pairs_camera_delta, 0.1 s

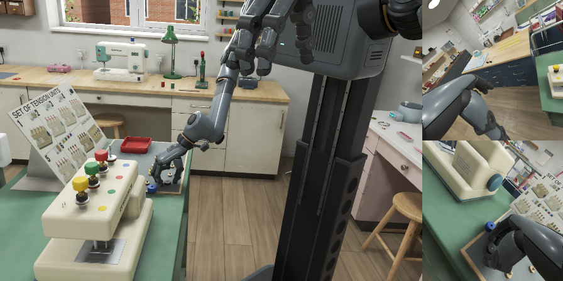R -146 137 1089, -7 92 40, -96 6 -29, 30, tips 16 24 123, 26 71 125, 6 71 125, -13 41 63. L 80 -101 385, -6 92 40, 78 -20 59, 96, tips 17 13 122, 29 -106 123, 6 -107 125, -18 -107 121. Camera 597, 6 -92 -40

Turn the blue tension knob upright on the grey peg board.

R: position x=+0 y=+0 z=+0 thumb thumb_x=+0 thumb_y=+0 thumb_z=+0 index index_x=+0 index_y=-1 index_z=+0 middle middle_x=+0 middle_y=+0 middle_z=+0 ring ring_x=+0 ring_y=+0 ring_z=+3 | L: position x=+0 y=+0 z=+0 rotation rx=+0.0 ry=+0.1 rz=+0.0
